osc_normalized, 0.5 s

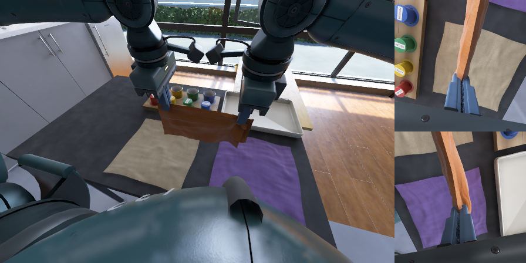R 365 -28 954, 13 1 -99, 99 0 13, 2. L 366 171 953, 13 0 -99, -99 0 -13, 2. Base. Head 14 49. Camera 105 19 1176, 64 16 -75, 25 -97 0

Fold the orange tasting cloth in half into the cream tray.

[0.266, -0.430, 0.025, -0.003, -0.170, -0.010, 1.00, 0.267, -0.428, 0.027, 0.004, -0.166, -0.007, 1.00, 0.000, 0.000, 0.000, 0.000, 0.000]
